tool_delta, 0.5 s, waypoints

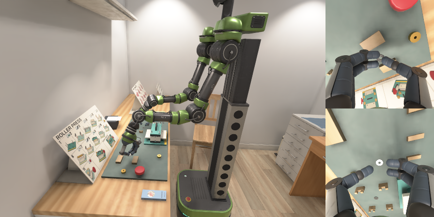R -139 623 1179, -1 100 -1, 99 1 -17, 26, tips 0 -22 129, 12 21 130, -12 21 130. L -173 600 759, -1 100 0, -63 0 -77, 4, tips 0 12 130, 12 -8 131, -12 -9 131. Base. Camera 1510, 1 37 93, 100 -3 0

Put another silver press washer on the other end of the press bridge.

R500500500500500500498t500501501i500500501m500500501 L501370462501501498496t500497498i500503499m500503499 B500500500
